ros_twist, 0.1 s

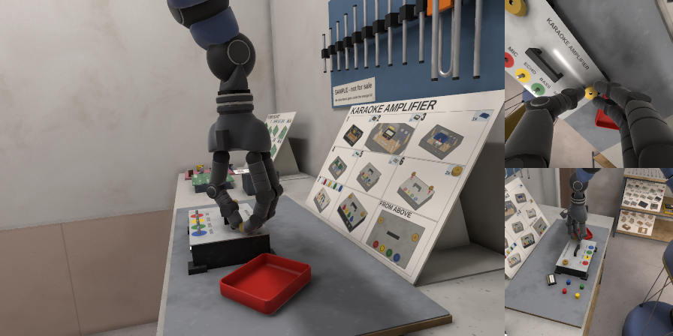R 632 -148 86, 0 0 -100, 53 -85 0, 12, tips 0 -18 177, 15 17 178, -15 17 178. Base. Camera 419 -614 252, 45 88 -16, 88 -46 -7

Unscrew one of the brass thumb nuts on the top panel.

twist: {linear: {x: -0.005, y: -0.004, z: -0.005}, angular: {x: 0.00, y: 0.00, z: 1.69}}
gripper: {position: 0.000}
thumb: {thumb_x: 0.000, thumb_y: -0.041, thumb_z: 0.015}
index: {index_x: 0.000, index_y: 0.030, index_z: 0.010}
middle: {middle_x: 0.000, middle_y: 0.030, middle_z: 0.010}
cmd_vel: {linear: {x: 0.000, y: 0.000}, angular: {z: 0.00}}
